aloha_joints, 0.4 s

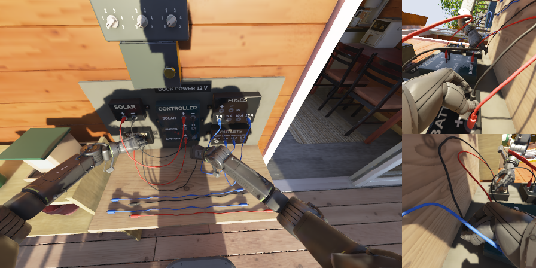R joints 30 19 -48 88 28 -41 -51, 580 -13 60, 69 -9 -72, 13 99 0, 1, tips 13 29 104, 14 49 106, 5 37 53, -8 35 48, -18 34 43. L joints 40 51 -55 70 -30 39 42, 608 247 111, 69 -31 -65, 0 90 -43, 12, tips 13 -22 105, 13 -57 105, 6 -37 62, -8 -34 56, -18 -33 50. Torso joints 687. Base. Camera 134 -3 654, 70 -4 -71, -6 -100 0
[0.690, 0.883, -0.959, 1.230, -0.530, 0.687, 0.736, 0.15, 0.013, -0.022, 0.105, 0.013, -0.057, 0.105, 0.006, -0.037, 0.062, -0.008, -0.034, 0.056, -0.018, -0.033, 0.050, 0.517, 0.329, -0.845, 1.543, 0.490, -0.708, -0.892, 0.02, 0.013, 0.029, 0.104, 0.014, 0.049, 0.106, 0.005, 0.037, 0.053, -0.008, 0.035, 0.048, -0.018, 0.034, 0.043, 0.687, 0.000, 0.000, 0.000]

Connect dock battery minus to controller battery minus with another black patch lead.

[0.690, 0.883, -0.960, 1.229, -0.530, 0.686, 0.737, 0.15, 0.013, -0.021, 0.105, 0.012, -0.057, 0.105, 0.006, -0.037, 0.062, -0.008, -0.034, 0.055, -0.018, -0.033, 0.049, 0.633, 0.353, -0.849, 1.627, 0.660, -0.837, -0.968, 0.00, 0.014, 0.051, 0.095, 0.017, 0.027, 0.096, 0.005, 0.037, 0.053, -0.008, 0.036, 0.047, -0.018, 0.035, 0.043, 0.687, 0.000, 0.000, 0.000]
